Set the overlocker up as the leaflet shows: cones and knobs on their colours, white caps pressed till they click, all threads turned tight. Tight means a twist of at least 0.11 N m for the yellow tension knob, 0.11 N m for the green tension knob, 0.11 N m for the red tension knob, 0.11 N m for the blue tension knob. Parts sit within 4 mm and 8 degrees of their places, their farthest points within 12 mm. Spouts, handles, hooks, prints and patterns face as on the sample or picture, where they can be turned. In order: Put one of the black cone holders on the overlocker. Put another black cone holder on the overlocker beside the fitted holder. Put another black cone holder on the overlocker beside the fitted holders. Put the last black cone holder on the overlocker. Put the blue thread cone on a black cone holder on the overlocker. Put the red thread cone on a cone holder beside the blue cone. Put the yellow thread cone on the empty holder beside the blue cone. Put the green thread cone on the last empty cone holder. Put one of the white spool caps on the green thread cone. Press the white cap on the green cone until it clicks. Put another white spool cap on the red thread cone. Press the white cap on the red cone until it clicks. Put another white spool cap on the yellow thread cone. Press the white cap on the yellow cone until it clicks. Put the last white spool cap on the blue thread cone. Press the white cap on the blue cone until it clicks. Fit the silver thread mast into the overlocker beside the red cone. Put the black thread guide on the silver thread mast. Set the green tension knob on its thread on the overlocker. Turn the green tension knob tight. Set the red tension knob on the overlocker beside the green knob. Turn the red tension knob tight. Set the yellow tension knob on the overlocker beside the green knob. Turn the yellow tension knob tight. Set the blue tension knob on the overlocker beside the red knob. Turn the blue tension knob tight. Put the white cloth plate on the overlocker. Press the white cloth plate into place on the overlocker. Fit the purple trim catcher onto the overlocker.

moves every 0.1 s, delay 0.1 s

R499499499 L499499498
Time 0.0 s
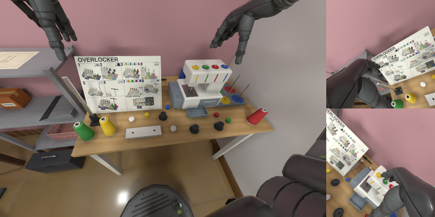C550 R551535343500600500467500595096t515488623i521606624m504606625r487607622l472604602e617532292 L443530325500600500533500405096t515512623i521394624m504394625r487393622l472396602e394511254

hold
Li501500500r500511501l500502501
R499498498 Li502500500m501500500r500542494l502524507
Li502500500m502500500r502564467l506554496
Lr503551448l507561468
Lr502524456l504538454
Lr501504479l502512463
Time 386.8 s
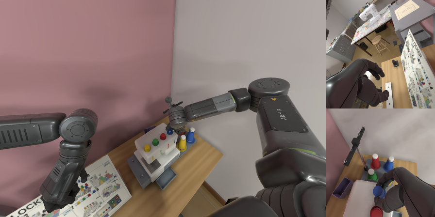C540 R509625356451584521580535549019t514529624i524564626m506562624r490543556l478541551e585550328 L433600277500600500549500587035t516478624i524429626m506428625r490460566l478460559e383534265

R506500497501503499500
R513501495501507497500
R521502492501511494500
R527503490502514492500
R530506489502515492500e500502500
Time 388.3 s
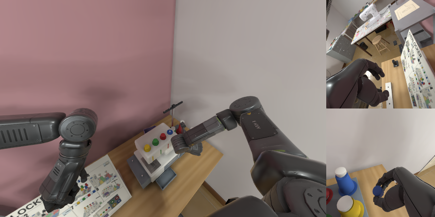C540 R547660346503589545599502490019t516529625i524564626m506562624r490543556l478541551e580570330 L433600277500600500549500587035t516478624i524429626m506428625r490460566l478460559e383534265

R516547494501508496500t502514496m500499500
R514546494501507496500
R511542495501506497500
R506532497
R502523499
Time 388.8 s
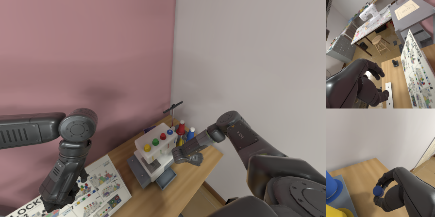C540 R555685344515588545597495477019t515530624i524564626m506563625r490543556l478541551e572586327 L433600277500600500549500587035t516478624i524429626m506428625r490460566l478460559e383534265

R500511499
hold
R500499499
hold
hold
R500502499
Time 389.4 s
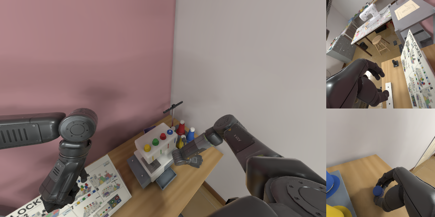C540 R555689344515588545597495477019t515530624i524564626m506563625r490543556l478541551e569591326 L433600277500600500549500587035t516478624i524429626m506428625r490460566l478460559e383534265

R500505499
R500506499
R500505499
R500503499
hold
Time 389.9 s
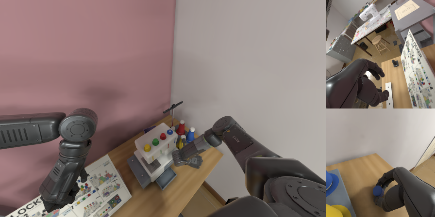C540 R555692344515588545597495477018t515530624i524564626m506562624r490543556l478541551e569592326 L433600277500600500549500587035t516478624i524429626m506428625r490460566l478460559e383534266

Rt504514496
hold
Rt503511497i499491497
R499501499t500504499i500497499
R499500499t499500500i500501500m500501500
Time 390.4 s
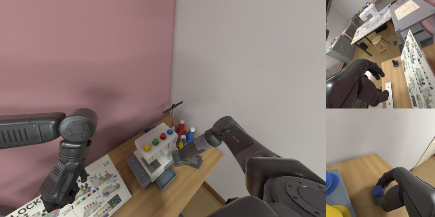C540 R555691344515588545597495477019t515529624i524565626m506562624r490543556l478541551e569592326 L433600277500600500549500587035t516478624i524429626m506428625r490460566l478460559e383534266

Rt499499500m500501500
Rt500498500i499502500m500502500
Rt500497500i499502500m500503500
Rt500493500i500506500m500507501r500499501l500499501
Rt500487500i500510500m500516502r500500503l500499504
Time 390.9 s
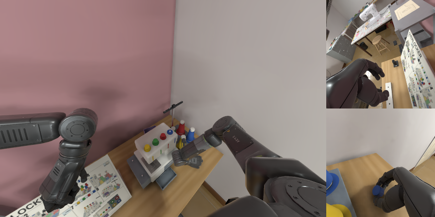C540 R555692344515588545597495477023t515527624i523568626m506564623r490543556l478541551e569592326 L433600277500600500549500587035t516478624i524429626m506428625r490460566l478460559e383534265

Rt500483499i500511499m500521501r500498506l500499503
Rt500484499m500520501r500499504l501498504
Rt500492500i500503500m499515501l501498503
Rt500501500m499509500r500500502l501499503
Rt500504501m500498501r500499505l500500503
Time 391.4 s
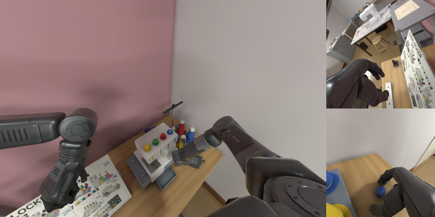C540 R555692344515588545597495477059t515509624i523580625m506587624r490541562l479539557e569592326 L433600277500600500549500587035t516478624i524429626m506428625r490460566l478460559e383534265

R501498499t500505500r500499504
R501489499
R500481500m500495500
R500480500495496501500t499500500m500499500
R501483499490492501500t500505500i500497500m500498500r500500499
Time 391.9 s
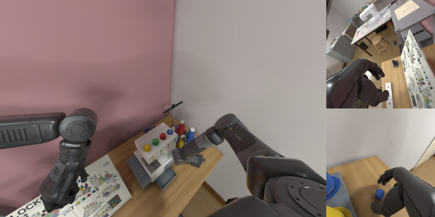C540 R555687344514589544597495478051t516514624i523579626m507583625r490540566l478539559e570590326 L433600277500600500549500587035t516478624i524429626m506428625r490460566l478460559e383534265

R502487500487490501500t499500500i500500499m500498500r499500500e518487499
R502490501486488502500t500502500i500499500r499500500e518489498
R502492500486488502500t500498500i500502500m500498500r500500501
R501493500487488502500
R501493500487489501500
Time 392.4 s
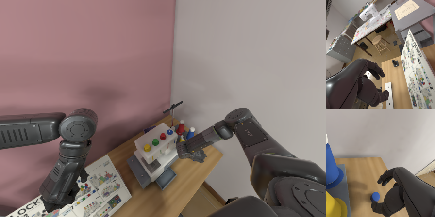C540 R555681343503598520600496502049t515515624i523579625m506580625r490540566l478539559e580580327 L433600277500600500549500587035t516478624i524429626m506428625r490460566l478460559e383534265

R501493500486489501500e511492498
R501494500488490501500e513497495
R501498500490491501500e509499496
R500507500494495501500
R500515500
